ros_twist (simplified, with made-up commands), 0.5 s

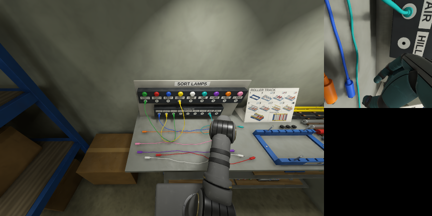R 596 -360 56, 5 -71 -71, 100 7 0, 17, tips 13 19 104, 13 60 105, 6 37 62. Base. Head 0 42. Camera 24 158 741, 75 0 -66, 0 -100 0

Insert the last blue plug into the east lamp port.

twist: {linear: {x: -0.006, y: -0.025, z: -0.076}, angular: {x: 0.00, y: 0.00, z: -0.08}}
gripper: {position: 0.016}
thumb: {thumb_x: 0.000, thumb_y: 0.000, thumb_z: 0.000}
index: {index_x: 0.000, index_y: 0.000, index_z: 0.000}
middle: {middle_x: 0.000, middle_y: 0.000, middle_z: 0.000}
cmd_vel: {linear: {x: 0.000, y: 0.000}, angular: {z: 0.000}}
head: {pan: 0.00, tilt: 0.00}
